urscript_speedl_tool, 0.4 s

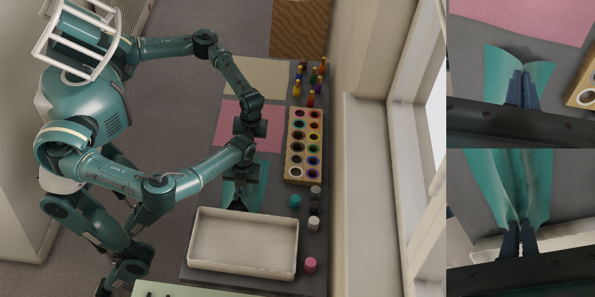R 57 1317 994, 0 100 -1, 99 0 -16, 7. L 90 1319 1186, 0 100 1, 99 0 -15, 2. Base. Camera 1399, 0 75 67, 100 0 0

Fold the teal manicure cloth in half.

speedl(in_tool([0.001, 0.013, -0.093, 0.00, 0.00, 0.00]), a=5) # right
rq_move(245) # right
speedl(in_tool([-0.001, 0.012, -0.089, 0.00, 0.00, 0.00]), a=5) # left
rq_move(255) # left
set_base([0.000, 0.000, 0.000])
